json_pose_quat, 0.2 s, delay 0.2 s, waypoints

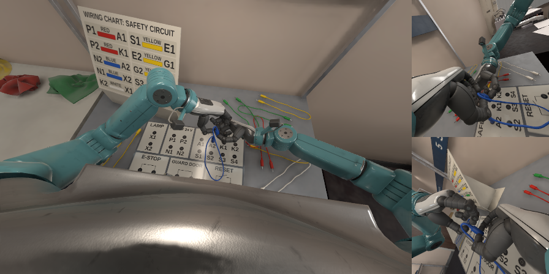R 321 9 996, -50 86 0, 80 47 -38, 1, tips 17 34 106, 19 56 107, 6 45 63. L 333 5 1016, -20 -22 -95, -53 85 -9, 11, tips 18 -28 107, 18 -65 107, 6 -43 74. Base. Camera 104 9 1424, 44 6 -90, 14 -99 0
{"right": {"position": [0.321, 0.009, 0.996], "rotation": [0.670, -0.464, -0.533, -0.228], "gripper": 0.001, "thumb": [0.017, 0.034, 0.106], "index": [0.019, 0.056, 0.107], "middle": [0.006, 0.045, 0.063]}, "left": {"position": [0.333, 0.005, 1.016], "rotation": [0.130, 0.266, -0.952, 0.081], "gripper": 0.011, "thumb": [0.018, -0.028, 0.107], "index": [0.018, -0.065, 0.107], "middle": [0.006, -0.043, 0.074]}, "base": [0.000, 0.000, 0.000]}

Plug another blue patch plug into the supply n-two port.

{"right": {"gripper": 0.000, "thumb": [0.019, 0.040, 0.103], "index": [0.020, 0.049, 0.103]}, "left": {"rotation": [0.129, 0.266, -0.952, 0.083], "gripper": 0.003, "thumb": [0.018, -0.034, 0.107], "index": [0.019, -0.060, 0.108]}}
